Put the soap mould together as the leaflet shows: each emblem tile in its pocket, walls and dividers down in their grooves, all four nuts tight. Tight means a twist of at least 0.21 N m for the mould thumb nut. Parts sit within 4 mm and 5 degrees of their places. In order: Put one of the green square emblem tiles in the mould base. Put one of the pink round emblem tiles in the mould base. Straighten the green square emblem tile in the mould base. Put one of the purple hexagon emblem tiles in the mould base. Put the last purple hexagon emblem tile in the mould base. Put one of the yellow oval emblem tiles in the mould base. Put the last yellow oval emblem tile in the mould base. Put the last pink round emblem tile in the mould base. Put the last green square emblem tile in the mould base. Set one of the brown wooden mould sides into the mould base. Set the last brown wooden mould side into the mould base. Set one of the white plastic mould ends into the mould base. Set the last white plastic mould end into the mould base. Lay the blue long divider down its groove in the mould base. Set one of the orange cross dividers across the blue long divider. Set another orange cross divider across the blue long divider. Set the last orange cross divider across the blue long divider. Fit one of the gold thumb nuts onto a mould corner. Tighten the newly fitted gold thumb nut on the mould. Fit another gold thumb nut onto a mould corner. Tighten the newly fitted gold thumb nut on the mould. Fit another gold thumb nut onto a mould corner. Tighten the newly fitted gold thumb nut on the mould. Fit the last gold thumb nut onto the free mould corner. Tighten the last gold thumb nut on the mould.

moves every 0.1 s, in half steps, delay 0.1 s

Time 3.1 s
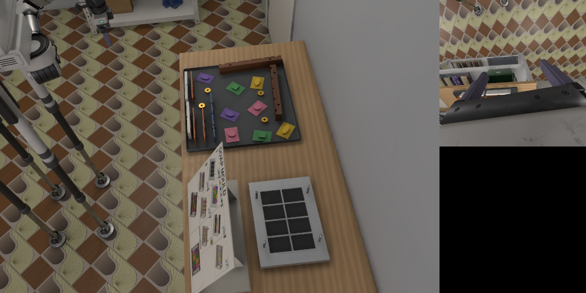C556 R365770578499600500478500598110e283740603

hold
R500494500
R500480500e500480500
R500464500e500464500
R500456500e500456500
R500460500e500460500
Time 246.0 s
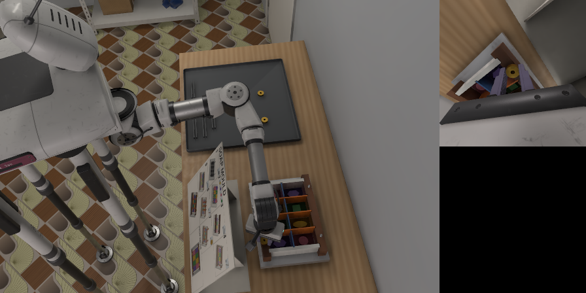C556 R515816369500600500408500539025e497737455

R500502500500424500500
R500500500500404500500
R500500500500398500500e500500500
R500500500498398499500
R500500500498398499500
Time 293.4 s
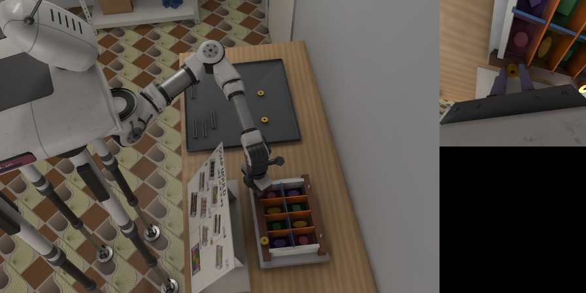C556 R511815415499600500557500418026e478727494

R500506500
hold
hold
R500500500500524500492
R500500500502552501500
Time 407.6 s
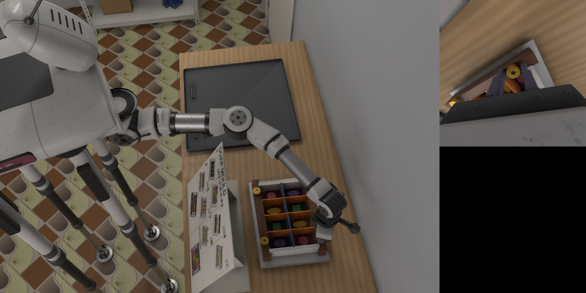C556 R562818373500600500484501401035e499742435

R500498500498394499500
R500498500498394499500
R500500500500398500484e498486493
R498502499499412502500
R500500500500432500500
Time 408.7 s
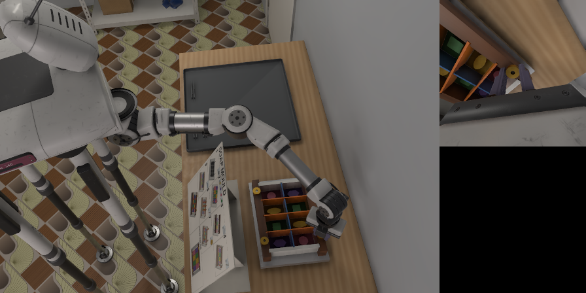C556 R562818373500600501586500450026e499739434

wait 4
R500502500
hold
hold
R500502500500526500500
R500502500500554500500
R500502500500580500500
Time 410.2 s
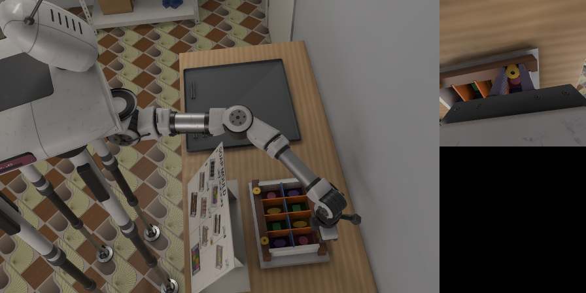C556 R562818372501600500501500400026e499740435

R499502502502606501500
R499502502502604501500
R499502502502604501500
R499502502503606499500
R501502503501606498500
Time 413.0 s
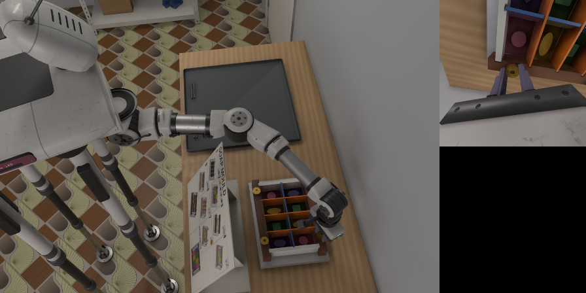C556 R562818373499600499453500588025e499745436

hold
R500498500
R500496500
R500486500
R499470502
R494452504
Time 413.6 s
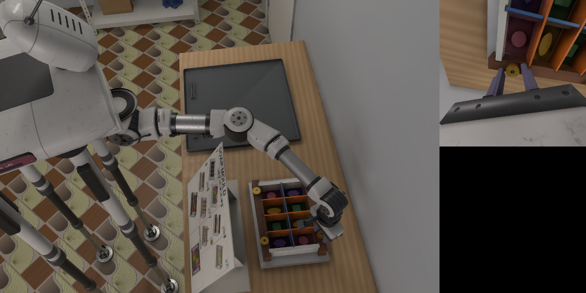C556 R562817373499600499452500588035e499744436

R486436510
R475426519500500500525
R464418530
R453420539
R445428545
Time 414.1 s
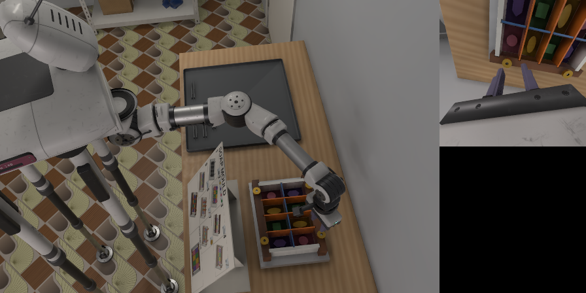C556 R557799377500600499452501588042e498734445

R442442548
R443458548
R447476543
R456490536
R465496528
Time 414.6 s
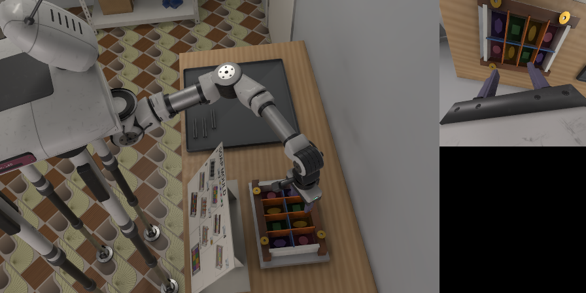C556 R543785389500600499452501588060e493724465

R476498519502500501500
R485500512
R492502506
R497502503
hold
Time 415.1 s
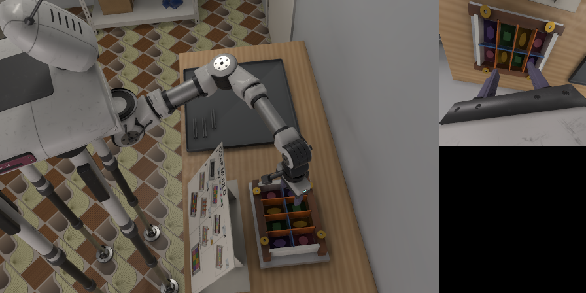C556 R537785394500600500452500588060e490722471

R500500500
hold
hold
hold
hold
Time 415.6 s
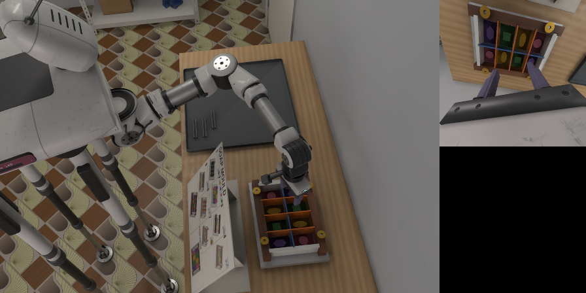C556 R537785394500600500452500588060e490722471

hold
hold
hold
hold
hold
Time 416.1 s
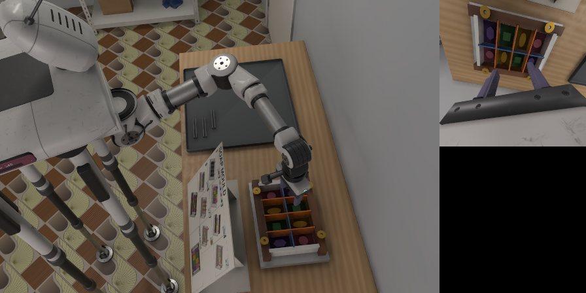C556 R537785394500600500452500588060e490722471

done
